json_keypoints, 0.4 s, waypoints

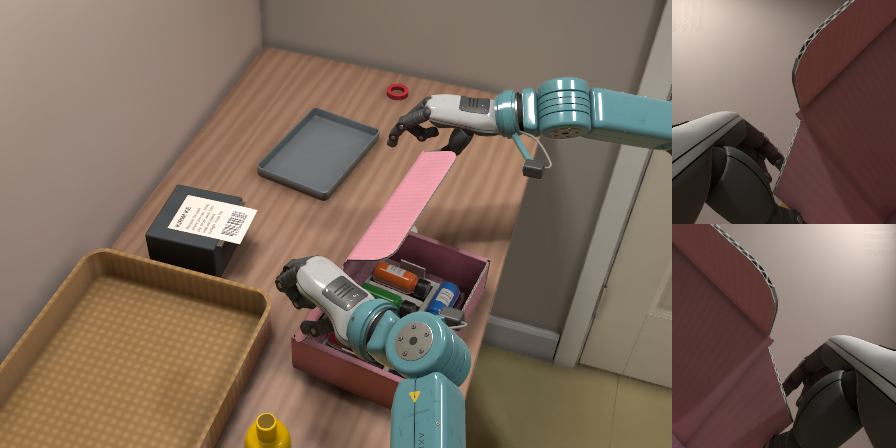R 773 -144 187, 54 22 -81, 74 32 59, 26, tips 10 18 124, 15 75 125, 7 43 74. L 735 180 186, 58 -8 -81, -80 13 -59, 25, tips 9 -19 124, 16 -74 125, 6 -44 74. Base. Camera 332 709 960, 40 -60 -69, -83 -56 1
{"right": {"points": [708.2, -170.0, 284.7, 756.2, -151.3, 173.9, 790.7, -136.5, 201.0], "thumb": [9.7, 17.7, 123.7], "index": [15.0, 74.6, 125.1], "middle": [6.6, 43.4, 73.8]}, "left": {"points": [665.1, 190.1, 283.6, 716.8, 183.2, 173.2, 752.8, 177.5, 199.6], "thumb": [9.2, -19.0, 123.9], "index": [15.5, -74.4, 125.1], "middle": [5.9, -43.7, 73.9]}, "base": [0.0, 0.0, 0.000]}

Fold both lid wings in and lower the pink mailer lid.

{"right": {"points": [710.8, -157.6, 287.1, 748.3, -127.8, 174.9, 784.3, -118.3, 198.0], "thumb": [20.3, 19.8, 124.5], "index": [14.9, 75.1, 125.4], "middle": [6.6, 43.5, 73.6]}, "left": {"points": [670.6, 180.3, 285.2, 713.8, 160.5, 172.8, 751.7, 160.0, 196.3], "thumb": [19.8, -18.8, 124.7], "index": [15.0, -74.1, 125.1], "middle": [5.5, -44.2, 74.1]}, "base": [-0.1, 0.1, 0.000]}
